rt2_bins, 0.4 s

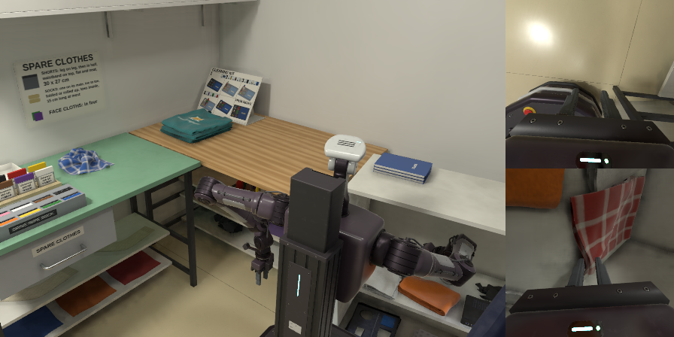R 663 -159 453, 27 69 -67, -8 71 70, 20. L 152 356 402, 0 0 -100, 100 0 0, 42. Base. Camera -1070 -476 1661, 73 53 -43, 60 -80 2

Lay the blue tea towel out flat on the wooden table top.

0 124 109 140 128 128 128 209 128 128 128 128 128 128 159 128 128 128
